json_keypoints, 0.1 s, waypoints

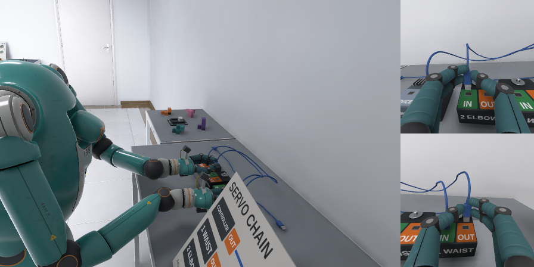R 592 -187 103, 100 -7 -4, -7 -99 13, 7, tips 0 -13 145, 12 10 146, -12 12 147. L 589 51 103, 99 10 -3, 10 -99 -12, 5, tips 0 13 145, 12 -6 145, -12 -12 147. Base. Camera 238 -882 582, 28 90 -34, 96 -28 5
{"right": {"points": [472.5, -178.2, 107.1, 593.0, -173.6, 101.1, 591.2, -200.1, 104.5], "thumb": [0.0, -12.8, 145.0], "index": [11.5, 10.1, 146.0], "middle": [-11.5, 12.1, 146.6]}, "left": {"points": [469.3, 38.8, 106.6, 589.8, 38.7, 101.4, 587.4, 63.5, 104.4], "thumb": [0.0, 13.2, 145.2], "index": [11.5, -6.0, 145.2], "middle": [-11.5, -11.8, 146.7]}, "base": [0.0, 0.0, 0.000]}

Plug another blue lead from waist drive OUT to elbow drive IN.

{"right": {"points": [472.5, -178.1, 104.1, 592.8, -176.9, 98.7, 591.4, -196.7, 101.2], "thumb": [0.0, 6.1, 135.7], "index": [11.5, -2.1, 140.6], "middle": [-11.5, -3.4, 139.8]}, "left": {"points": [470.0, 37.4, 103.7, 590.3, 41.5, 99.4, 588.0, 61.2, 101.7], "thumb": [0.0, -5.7, 136.0], "index": [11.5, 5.5, 139.8], "middle": [-11.5, 3.9, 139.7]}, "base": [0.2, 0.1, 0.000]}
